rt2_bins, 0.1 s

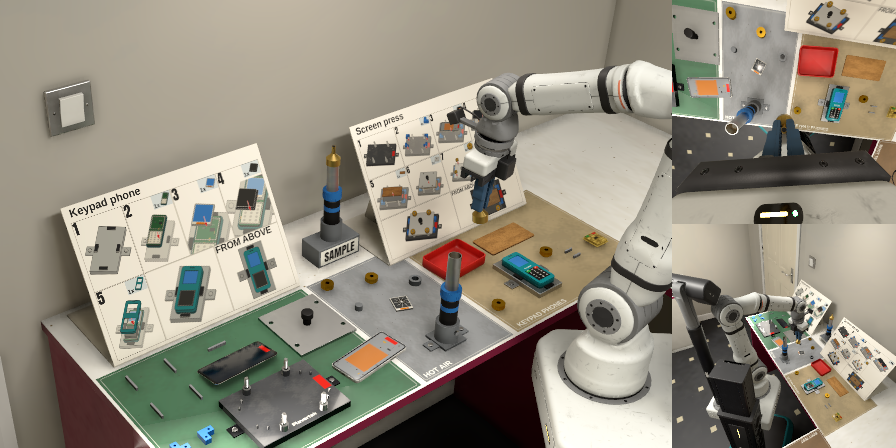R 289 -198 252, 6 -7 -100, -60 -80 2, 7. Base. Camera 535 1407 1223, 1 -84 -54, -100 -3 3

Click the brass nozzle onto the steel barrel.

0 137 143 129 129 129 139 255 128 128 128
